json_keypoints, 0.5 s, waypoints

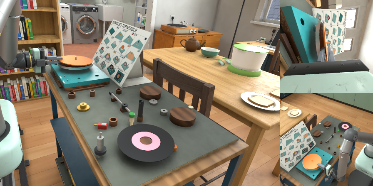R 370 444 904, 100 0 -6, 6 0 100, 8. Base. Camera 155 -609 1249, 51 74 -44, 85 -53 8
{"arm": {"points": [249.9, 444.5, 910.9, 368.8, 444.4, 889.4, 370.5, 444.5, 917.8]}, "base": [0.0, 0.0, 0.000]}

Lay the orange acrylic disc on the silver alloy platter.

{"arm": {"points": [231.4, 444.8, 911.3, 350.4, 444.7, 889.8, 352.1, 444.8, 918.9]}, "base": [0.0, -0.1, 0.000]}
